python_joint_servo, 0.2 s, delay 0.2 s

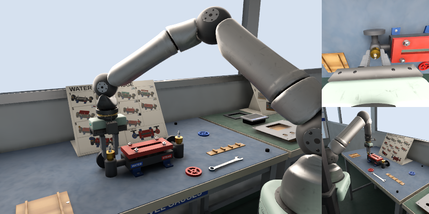R joints 49 48 42 89 -36 57 -125, 577 -211 933, 0 0 -100, -78 -63 0, 28. Torso joints 545. Camera 321 472 1262, 12 -96 -24, -99 -12 0
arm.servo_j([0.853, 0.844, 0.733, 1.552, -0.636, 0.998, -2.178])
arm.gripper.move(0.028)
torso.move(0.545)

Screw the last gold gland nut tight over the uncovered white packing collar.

arm.servo_j([0.801, 0.813, 0.644, 1.553, -0.555, 0.967, -1.816])
arm.gripper.move(0.000)
